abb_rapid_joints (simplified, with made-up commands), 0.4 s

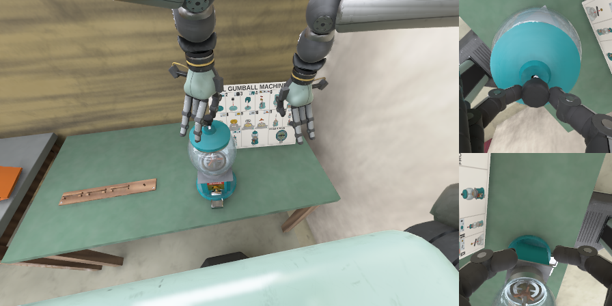R joints 134 41 -132 106 -71 27 -46, 520 -277 338, 1 0 -100, -97 -24 -1, 33, tips 0 -26 129, 23 98 133, 0 24 131, -23 100 132. L joints 132 3 -117 90 -66 43 -46, 508 -18 400, -2 -1 -100, 75 -66 -1, 23, tips 0 21 145, 23 -84 143, 0 -19 146, -23 -78 144. Torso joints 732. Base. Camera 126 -14 731, 59 -10 -80, -17 -99 0
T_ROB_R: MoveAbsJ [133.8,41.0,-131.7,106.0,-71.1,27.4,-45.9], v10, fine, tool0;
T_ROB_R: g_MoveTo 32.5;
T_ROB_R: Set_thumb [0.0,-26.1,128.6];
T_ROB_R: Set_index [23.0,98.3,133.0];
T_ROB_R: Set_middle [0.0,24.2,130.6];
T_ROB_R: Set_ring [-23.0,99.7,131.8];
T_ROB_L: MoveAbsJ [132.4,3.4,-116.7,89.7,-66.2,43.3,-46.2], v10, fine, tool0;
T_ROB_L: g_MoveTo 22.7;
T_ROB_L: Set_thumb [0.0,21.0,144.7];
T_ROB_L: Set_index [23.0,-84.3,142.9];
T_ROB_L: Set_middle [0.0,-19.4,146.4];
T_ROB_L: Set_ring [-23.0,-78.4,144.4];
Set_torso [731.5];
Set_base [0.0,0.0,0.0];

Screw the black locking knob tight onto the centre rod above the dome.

T_ROB_R: g_MoveTo 32.4;
T_ROB_R: Set_thumb [0.0,-25.8,128.5];
T_ROB_R: Set_index [23.0,102.5,128.9];
T_ROB_R: Set_middle [0.0,24.3,130.5];
T_ROB_R: Set_ring [-23.0,104.0,127.6];
T_ROB_L: MoveAbsJ [132.1,3.5,-116.8,89.9,-66.0,42.9,-46.2], v10, fine, tool0;
T_ROB_L: g_MoveTo 7.8;
T_ROB_L: Set_thumb [0.0,6.3,138.9];
T_ROB_L: Set_index [23.0,-89.0,139.7];
T_ROB_L: Set_middle [0.0,3.6,136.4];
T_ROB_L: Set_ring [-23.0,-78.5,144.3];
Set_base [0.2,0.0,0.0];
